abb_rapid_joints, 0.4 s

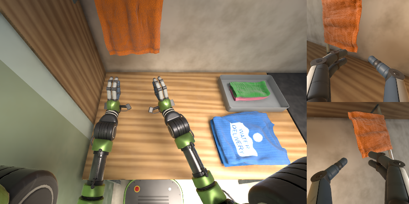R joints -24 -14 117 -1 -26 1, 556 -8 319, 81 36 46, -42 -18 89, 50, tips 0 -34 146, 12 33 147, -12 33 147. L joints -6 -20 123 -1 -25 1, 556 181 321, 88 -7 46, 46 -4 -89, 50, tips 0 34 146, 12 -33 147, -12 -33 147. Torso joints 668. Base. Head 0 57. Camera 100 6 860, 54 0 -84, 0 -100 0
T_ROB_R: MoveAbsJ [-23.8,-13.8,117.1,-0.5,-25.7,0.5], vmax, fine, tool0;
T_ROB_R: g_MoveTo 49.9;
T_ROB_R: Set_thumb [0.0,-34.3,145.6];
T_ROB_R: Set_index [11.5,32.8,146.7];
T_ROB_R: Set_middle [-11.5,32.7,146.9];
T_ROB_L: MoveAbsJ [-5.5,-20.3,122.8,-1.3,-25.1,1.4], vmax, fine, tool0;
T_ROB_L: g_MoveTo 50.0;
T_ROB_L: Set_thumb [0.0,34.1,145.8];
T_ROB_L: Set_index [11.5,-32.9,146.7];
T_ROB_L: Set_middle [-11.5,-33.1,146.7];
Set_torso [667.7];
Set_base [0.0,0.0,0.0];
Set_head [0.1,57.4];

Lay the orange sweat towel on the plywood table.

T_ROB_R: MoveAbsJ [-24.1,-13.7,117.1,-1.0,-25.8,0.9], vmax, fine, tool0;
T_ROB_R: Set_thumb [0.0,-34.0,145.6];
T_ROB_R: Set_index [11.5,32.4,146.6];
T_ROB_R: Set_middle [-11.5,32.3,146.8];
T_ROB_L: MoveAbsJ [-5.2,-20.4,122.7,-0.7,-25.0,0.9], vmax, fine, tool0;
T_ROB_L: Set_thumb [0.0,33.7,145.8];
T_ROB_L: Set_index [11.5,-32.5,146.7];
T_ROB_L: Set_middle [-11.5,-32.7,146.7];
Set_base [0.3,-1.2,0.0];
